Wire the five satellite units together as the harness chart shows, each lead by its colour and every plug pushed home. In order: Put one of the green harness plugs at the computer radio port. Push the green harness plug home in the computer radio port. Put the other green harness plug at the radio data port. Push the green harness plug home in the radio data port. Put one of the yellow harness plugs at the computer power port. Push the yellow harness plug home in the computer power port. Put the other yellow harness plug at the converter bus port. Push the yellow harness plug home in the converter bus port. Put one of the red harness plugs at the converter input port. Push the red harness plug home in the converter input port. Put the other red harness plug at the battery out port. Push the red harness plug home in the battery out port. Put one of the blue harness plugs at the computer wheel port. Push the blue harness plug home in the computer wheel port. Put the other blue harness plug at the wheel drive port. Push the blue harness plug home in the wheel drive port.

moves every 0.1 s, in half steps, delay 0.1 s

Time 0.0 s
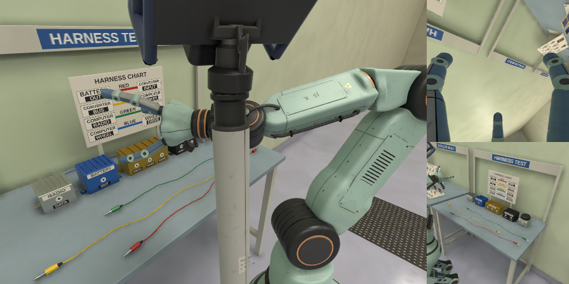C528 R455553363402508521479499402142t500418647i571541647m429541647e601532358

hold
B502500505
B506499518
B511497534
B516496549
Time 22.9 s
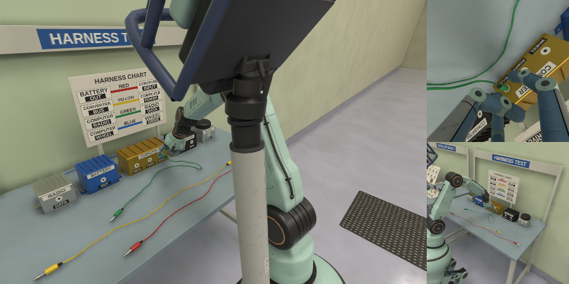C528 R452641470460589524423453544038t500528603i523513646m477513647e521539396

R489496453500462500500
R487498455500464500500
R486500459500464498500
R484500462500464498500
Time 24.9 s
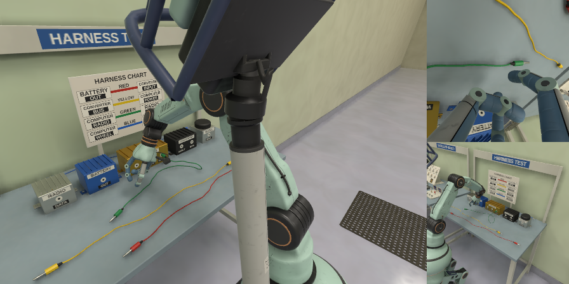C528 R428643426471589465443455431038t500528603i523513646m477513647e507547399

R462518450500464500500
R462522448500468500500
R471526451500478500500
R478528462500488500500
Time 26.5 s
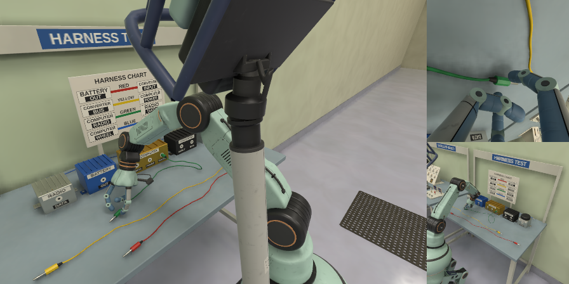C528 R417661408484589457469454417038t500528603i523513646m477513647e492559399

R500504500
hold
hold
Ri491495500m508496500
Ri484490495m516491496
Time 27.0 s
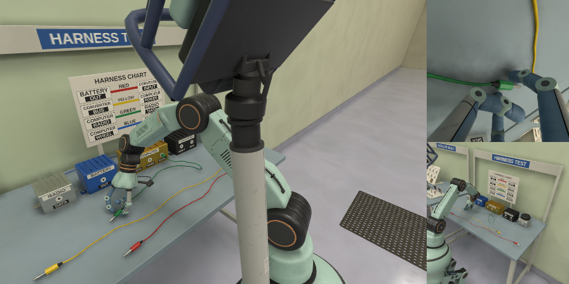C528 R417662408484589457469454417038t500528603i523513646m477513647e491559399

Ri481489490m520489490
Ri481489489m519489489
Ri481491487m519491487
Ri479495487m521494487
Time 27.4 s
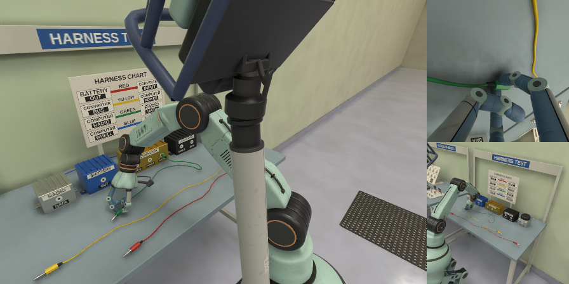C528 R417662408484589457469454417020t500528603i513502642m487503643e491559399

Ri479498487m522497487
Rt500500499i479500488m522499488
hold
Rm522498488
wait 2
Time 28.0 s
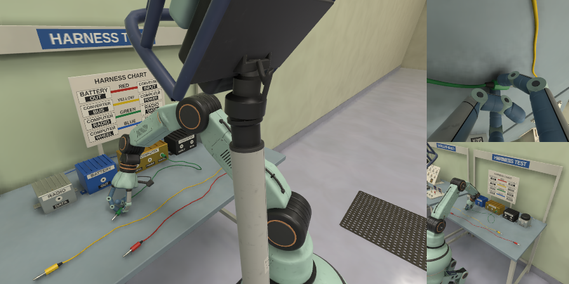C528 R417662408484589457469454417020t500528602i512501641m487502643e491559399

R498482500500506500500
R498462498500514500500
R498458498500524500500
R496464496500532500500
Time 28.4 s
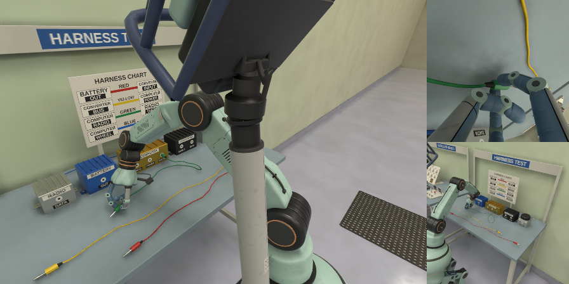C528 R416657408481589458463454419020t500528602i512501641m487502643e493557398

R492470497500534502500
R487476495500534502500
R485480496498536500500
R485484496498536500500
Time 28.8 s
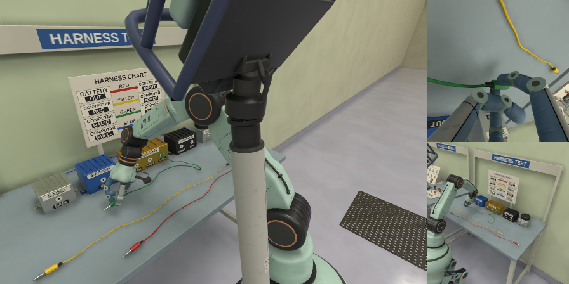C528 R414651407470589465443454432020t500528602i512501641m487502643e498551394

R483486494500536502500
R483488492500536502500
R481490492500536500500
R481494492500536500500
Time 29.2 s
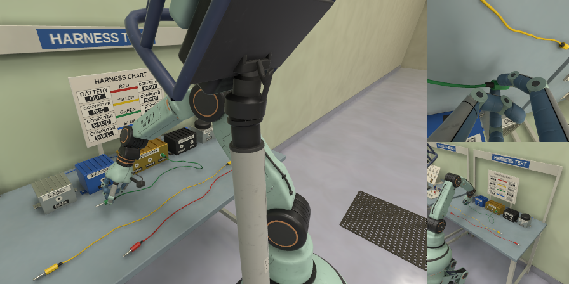C528 R410648406461588474427453450020t500528602i512501641m487502643e501547391

R481494492500536502500
R481494492500536502500
R481496492500536500500
R481496490498536500500
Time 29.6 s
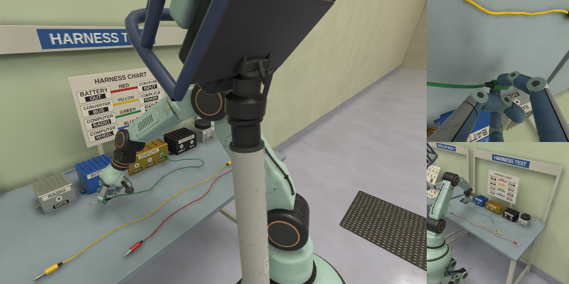C528 R405647405455588486416453472019t500528602i512501641m487502643e503545387

R481496492500536500500
R481496492500536500500
R481498492500536502500
R479498492500536502500
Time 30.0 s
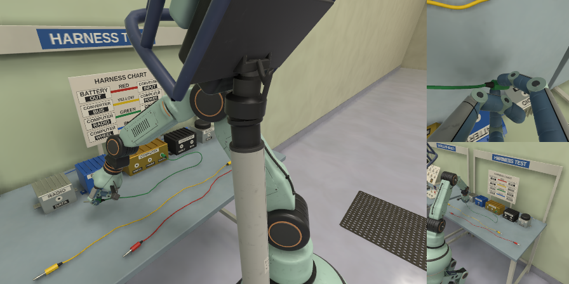C528 R401646403453588499412453496020t500528602i512501641m487502643e502544384

R477498492498536500500
R477498492498536500500
R477500492500538502500
R475498493500538502500
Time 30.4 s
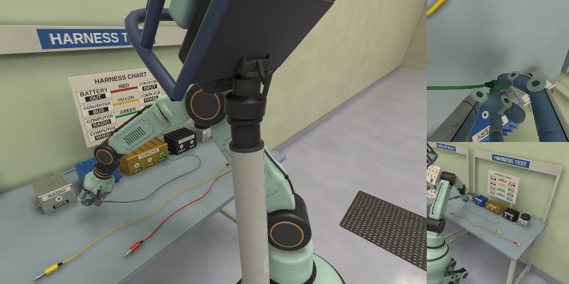C528 R396646402454588511414452520019t500528602i512501641m487502643e499545381

R475498495500536500500
R474498497500536500500
R470498497500538502500
R470500497500536502500
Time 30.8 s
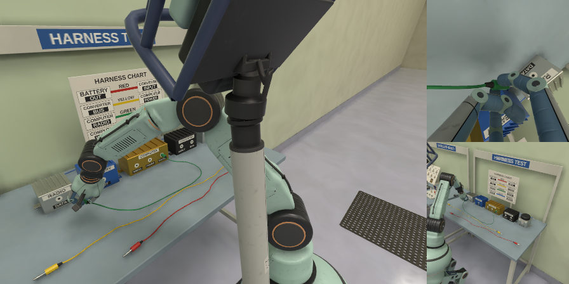C528 R390645401458588524423452543020t500528602i512501641m487502643e494548378

R468500499500534502500
R466498502500532502500
R466500502500526500500
R470500503500518500500
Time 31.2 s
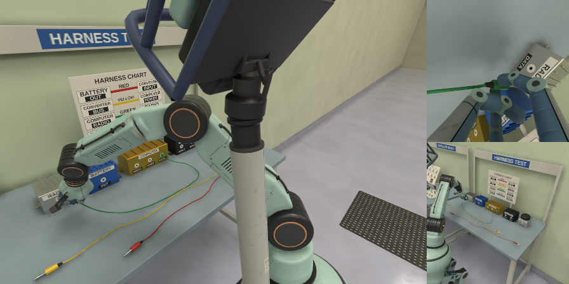C528 R383645402465587533437451560020t500528602i512501641m487502643e486554376

R482500504
R494500501500502502500
hold
R500500500500500500500
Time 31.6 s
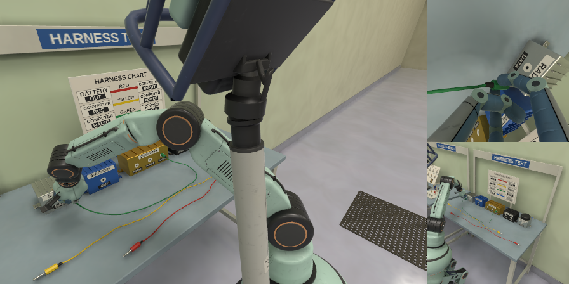C528 R380645402466587535441451564019t500528602i512501641m487502643e482559375

hold
R498502498
R483518490500502500500
R468536483498506498500
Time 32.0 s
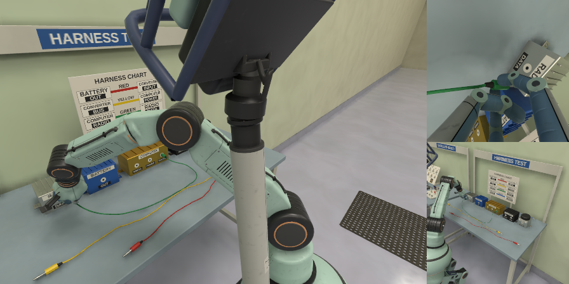C528 R379646402467587536441451564020t500528602i512501641m487502643e482559375

R457538495
R455528511500502500500
R466514518500502500500
R480504516
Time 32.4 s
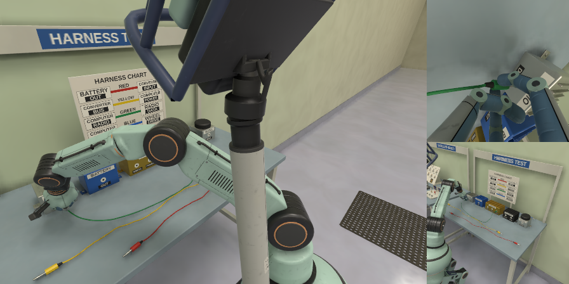C528 R370653402469588536442453566019t500528602i512501641m487502643e474569374

R485500514
R487500511
R485500514
R484500516
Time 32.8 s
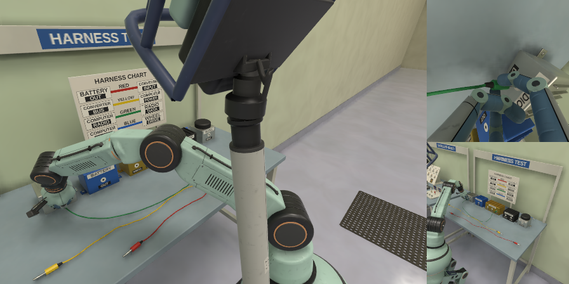C528 R367653405469588536442453567020t500528602i512501641m487502643e471574375

R482500518
R484500518
R487500513
hold
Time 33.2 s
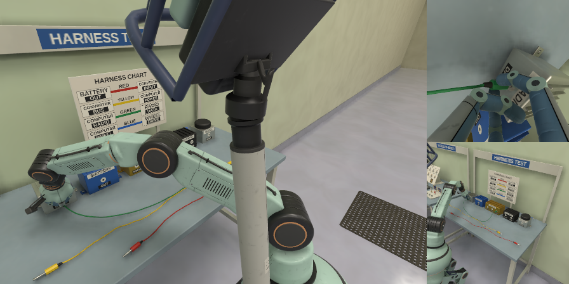C528 R364653408469588536442453567020t500528602i512499640m487500642e468579376

hold
hold
hold
Rt500500499i509505499m491505499
hold
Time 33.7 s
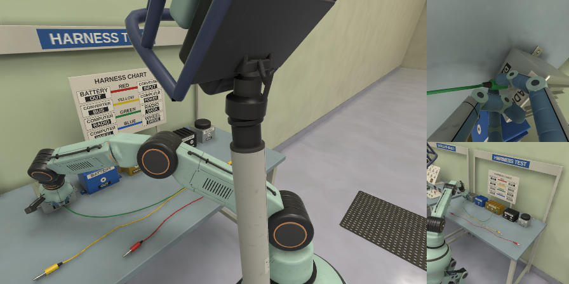C528 R364653408469588536442453567020t500528602i512498640m487499641e468580376

Ri509506498m491506498
Rt500500501i511508501m490508500
Ri508510505m493509504
Ri502507505m498507505
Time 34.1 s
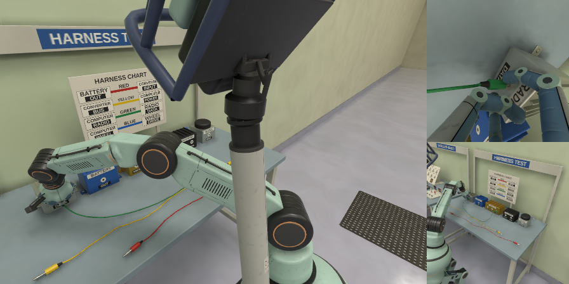C528 R363653409469588536442453567035t500528601i523506639m476507640e468580377

Ri498504505m502504505
Ri498502504
Rm502501502
hold
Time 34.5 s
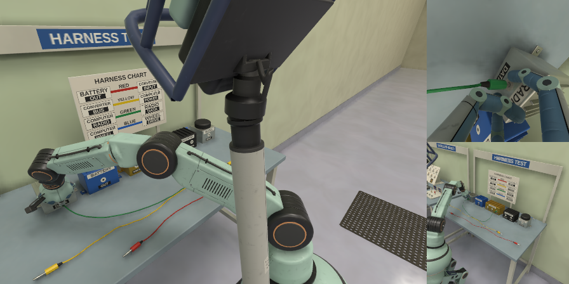C528 R363653409469588536442453567039t500528602i524513646m476513646e468580376

Ri499501501
hold
R502500498
R513502491500496500500
R524502481498490498500
R528500477498490498500
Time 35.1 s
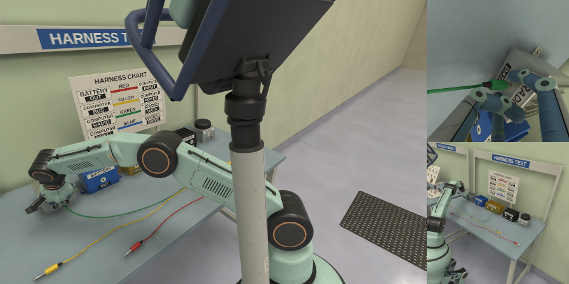C528 R364653408468588535442453566039t500528602i523514647m477513646e469578376

R526500477498490498500
R515502486
R506500495
hold
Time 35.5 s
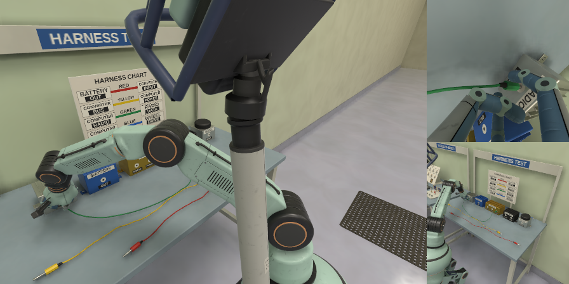C528 R369653403467589532437454562039t500528602i523514647m477513646e473571376

hold
Ri492495500m508495500
Ri490494501m509495501
Ri490494500m510495501
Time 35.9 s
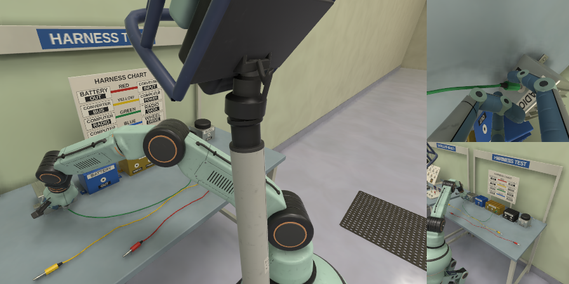C528 R369653403467589532437454562034t500528602i520512647m480512647e473571376

Ri488493498m511494499
Ri490494498m511494498
Ri493496498m508495498
Ri491495497m507496498
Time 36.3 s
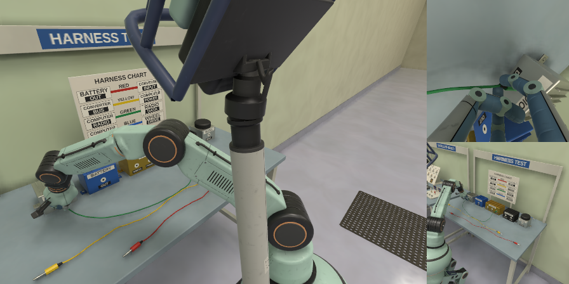C528 R369653403467589532437454562018t500528602i510505647m490506647e473571376

Ri487494494m511494495
Ri483492491m514493492
Ri480492488m517492490
R502502500i479493487m519492488
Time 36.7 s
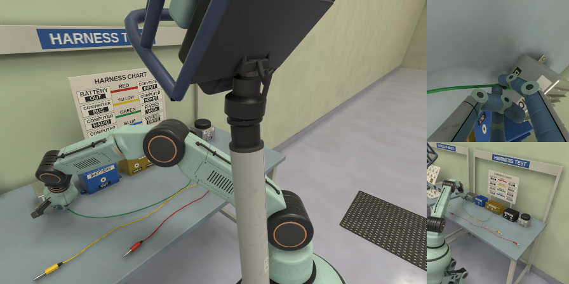C528 R369653403467589532437454562015t500528602i509503647m491503647e473571376

Rt500500499i478494487m521493487
R502502500
R494502505
R487502513
R482502518
R478502520t500500501i496506499m505506499
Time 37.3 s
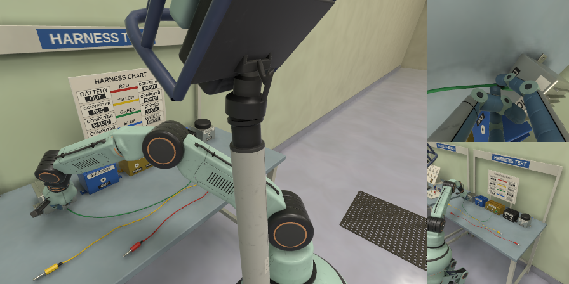C528 R368653404467589532437454563014t500528601i508498646m491498646e472573376

R477502525i494515500m508515500
R475502527i496517502m506516502
R480500522i497518503m506516503
Rt500500499i495517502m507516501
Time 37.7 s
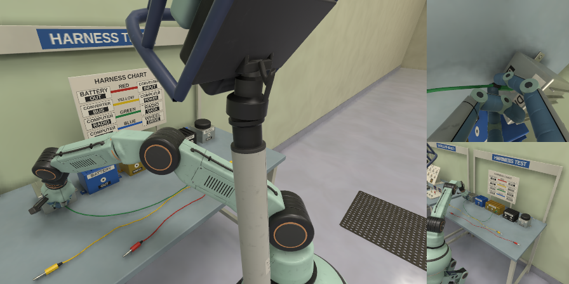C528 R365654407468589531436455563016t500528602i509497644m491497645e469578377

R495500507i495517504m507516502
R502500500
R508500495
R511500491
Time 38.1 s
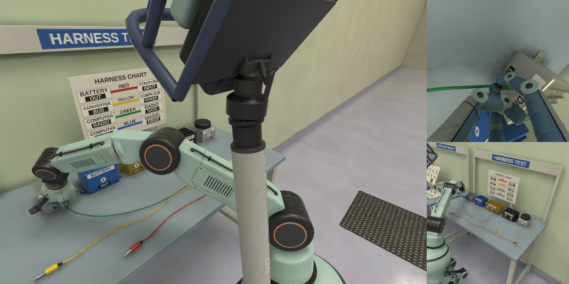C528 R366654407468589532437455563015t500528601i510501647m491501647e470577377

hold
R500498500t500500502i492494494m506494495
Rt500500501m507489492
hold
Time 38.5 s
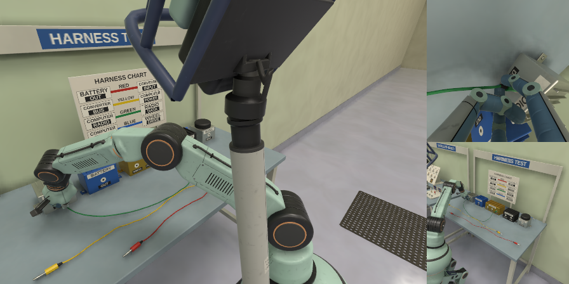C528 R367654405467589532437455563019t500528601i510508649m491508648e471574377

Ri493497495m506495495
Ri509506499m490505499
Rm491506499
Rt500500499i509507499m492507499
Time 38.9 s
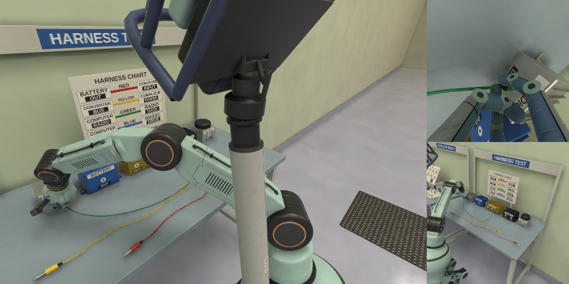C528 R367654406467589532437454563017t500528602i511505646m491502645e471574377

Ri511507501m488510502
Ri506504501m492507503
Rt500500501
hold
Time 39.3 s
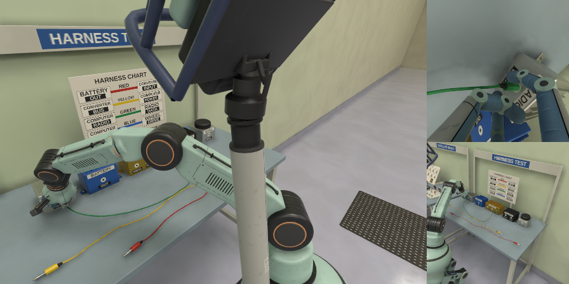C528 R367654405467589532437454563037t500528601i523513646m478512645e471574377

hold
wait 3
R511476489500498500500
R522454478500492500500
R531452468500480500500
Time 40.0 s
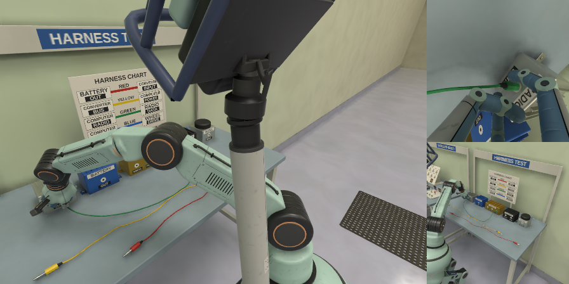C528 R368652404467589532436454562039t500528602i523513647m477513647e472572376

R535464466500470498500
R534474464500466498500
R530482465500464500500
R526488465500462500500
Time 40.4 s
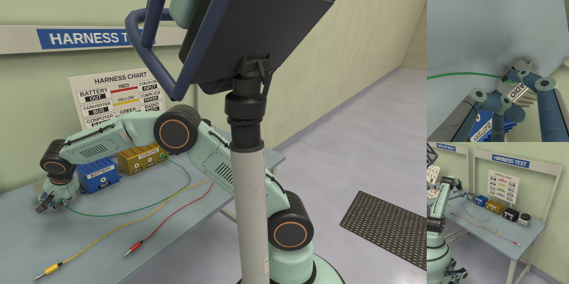C528 R375643397462589525425454548038t500528602i523513647m477513647e481559375

R525490467500464498500
R523494469500464498500
R521496470498464500500
R519498470498464500500
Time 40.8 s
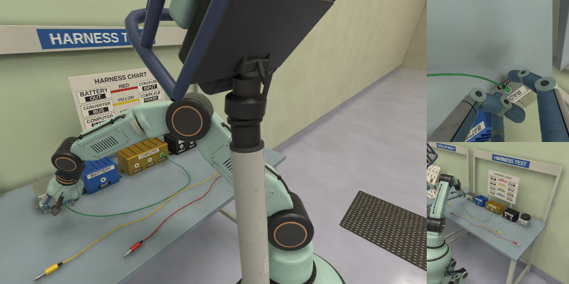C528 R380641389456589514415454525039t500528602i523513647m477513647e488552375

R517498470500464500500
R515498470500464498500
R515500468500462498500
R513502468500462500500
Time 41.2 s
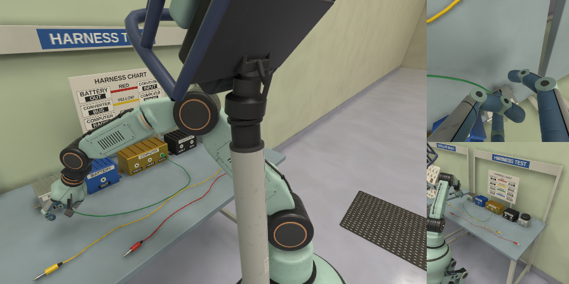C528 R384640382454589501411454501039t500528602i523513647m477513647e492549376

R511500469500464500500
R510502467498464500500
R510504465498464500500
R510506465500462500500
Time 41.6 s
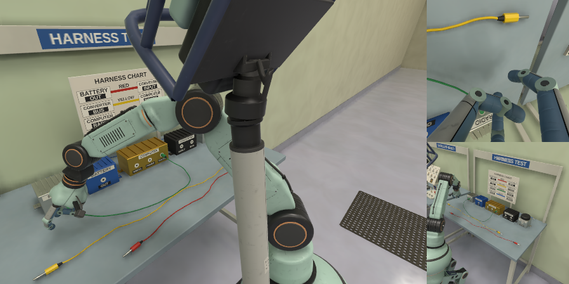C528 R386641374456589488414454477039t500528602i523513647m477513647e493548376

R510508465500462500500
R510510463500464498500
R508514459500464500500
R507522457500466500500
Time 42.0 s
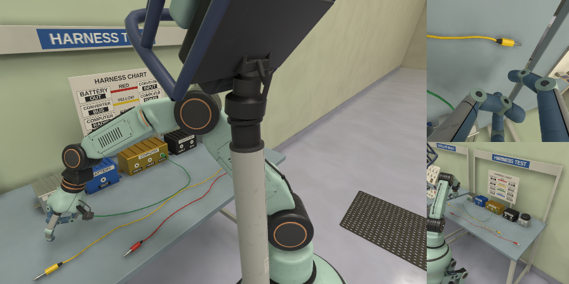C528 R389642366461589476424455454039t500528602i523513647m477513647e492549376

R510528459500468500500
R510532465500476500500
R509532471500484498500
R506520483
